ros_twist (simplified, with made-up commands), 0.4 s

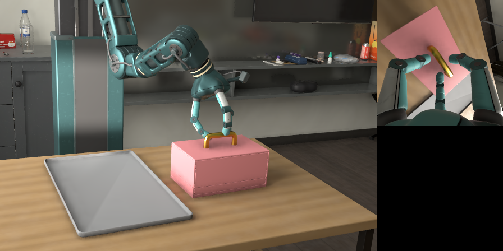R 538 199 134, 46 10 -88, 49 -86 16, 43, tips 0 -31 152, 25 14 153, -26 15 152. Base. Camera 1624 -352 514, -88 38 -29, 38 92 5

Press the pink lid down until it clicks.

twist: {linear: {x: 0.001, y: 0.000, z: 0.003}, angular: {x: 0.00, y: 0.00, z: 0.00}}
gripper: {position: 0.043}
thumb: {thumb_x: 0.000, thumb_y: 0.004, thumb_z: 0.003}
index: {index_x: 0.000, index_y: 0.000, index_z: 0.000}
middle: {middle_x: 0.005, middle_y: -0.001, middle_z: 0.001}
cmd_vel: {linear: {x: 0.000, y: 0.000}, angular: {z: 0.000}}
